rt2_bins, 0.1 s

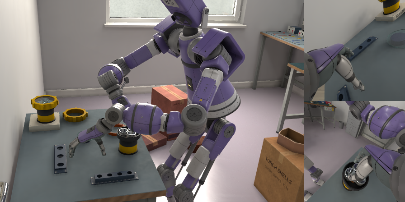R 372 87 124, -28 -2 -96, -10 99 1, 28, tips 15 17 124, 15 77 126, 7 43 74, -10 40 66. L 588 141 62, 1 -6 -100, -92 38 -3, 96, tips 15 15 121, 21 -108 123, 4 -109 124, -13 -109 120. Base. Camera 880 1245 794, -42 -82 -40, -90 43 6

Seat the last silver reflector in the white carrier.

0 128 129 128 128 129 114 180 128 128 128 128 128 128 128 128 128 128 128 128 128 128 128 128 128 128 0 128 128 128 128 128 128 128 128 128 128 128 128 128 128 128
